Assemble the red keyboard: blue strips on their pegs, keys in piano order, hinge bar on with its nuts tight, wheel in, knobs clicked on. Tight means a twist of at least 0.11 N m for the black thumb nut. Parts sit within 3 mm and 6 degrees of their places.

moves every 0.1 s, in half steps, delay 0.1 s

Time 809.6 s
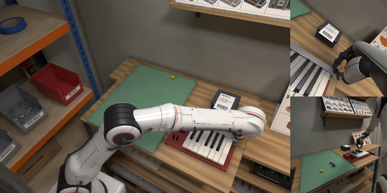C546 R586714388500600497553502585000t509555676i535577679m509563599r486558588l469558579e473623343

Rt509505499i496493497
R498500500t510506499i496493497
Rt511506498i495493497
Rt512507497i495493496
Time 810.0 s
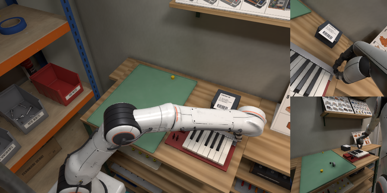C546 R586714388500600497553502585000t511553677i532578679m509563599r486558588l469558579e474623343

Rt513508497i495492496
Rt513509497i495491496
Ri496490497
Rt509512497
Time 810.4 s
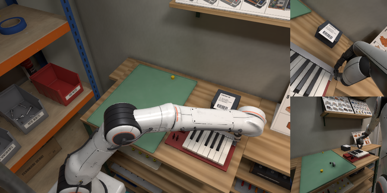C546 R586714388500600497553502585002t519549677i524582679m509563599r486558588l469558579e474623343

Rt504499500i498501500
Rt502496499i499504499
Rt501496499i500504499
Rt495497500i504503500
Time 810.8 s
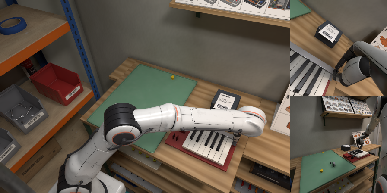C546 R586714388500600497553502585006t523547676i522584678m509563599r486558588l469558579e474623343

Rt489501500i510500500
Rt485506500i514495500
Rt487508500i512493500
Rt495509500i504492500
